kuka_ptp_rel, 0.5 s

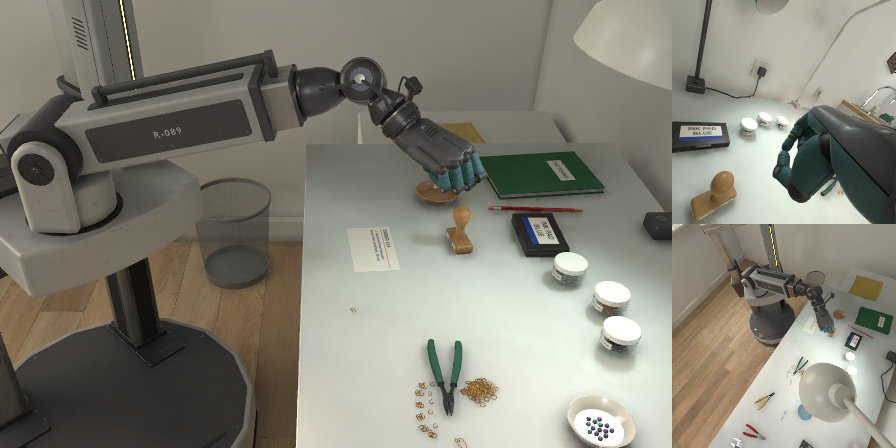R joints -41 103 27 -28 -56 49, 580 385 140, 27 21 -94, 96 1 28, 0, tips 18 39 103, 20 53 102, 6 34 79, -9 30 72, -18 31 64. Torso joints 429. Camera 1070 -410 699, -57 60 -56, 72 69 0

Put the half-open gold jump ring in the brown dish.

PTP_REL {A1 -9.31, A2 -0.84, A3 13.3, A4 -0.11, A5 -1.32, A6 -0.69}
